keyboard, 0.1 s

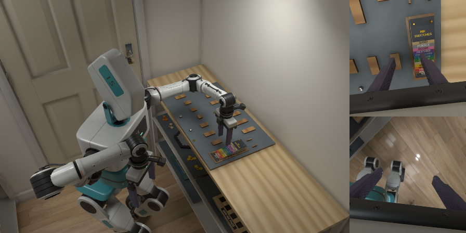R -156 1059 732, 0 100 0, -39 0 -92, 128. L 215 1232 1161, 1 100 0, 42 0 -91, 63. Base. Camera 1308, -2 68 74, 100 3 0

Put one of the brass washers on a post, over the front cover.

L> a21 w6 x40
